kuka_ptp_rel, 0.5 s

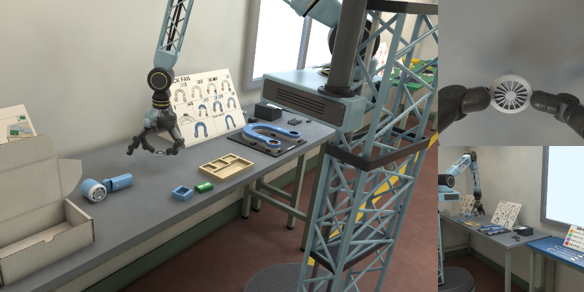R joints -40 54 3 112 -10 13 7, 497 389 62, 1 1 -100, 72 70 1, 41, tips 0 -33 158, 30 105 170, 0 30 160, -30 106 171. Torso joints 677. Base. Camera -572 961 626, 72 -57 -40, -59 -80 7

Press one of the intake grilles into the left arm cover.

PTP_REL {A1 8.64, A2 -3.49, A3 -2.00, A4 13.76, A5 -5.77, A6 -10.39, A7 -7.53}
GRIP(25.5)
